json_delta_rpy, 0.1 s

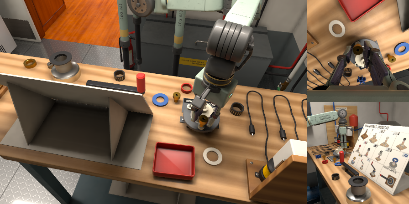R 698 265 92, 0 0 -100, -47 -88 0, 30. Base. Camera 1083 185 587, -63 -10 -77, -18 98 2

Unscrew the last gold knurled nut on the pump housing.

{"arm": {"rotation": {"roll": 0.0, "pitch": 0.0, "yaw": 0.9}, "grip": 0.00}}
